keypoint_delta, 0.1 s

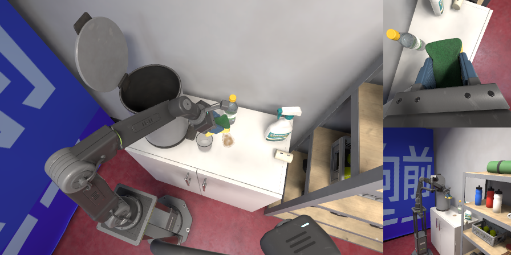R 38 662 350, 61 79 7, 17 -5 -98, 45. Camera 973, -7 89 45, 100 8 0

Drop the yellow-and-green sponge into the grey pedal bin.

R468458502490495520501503532
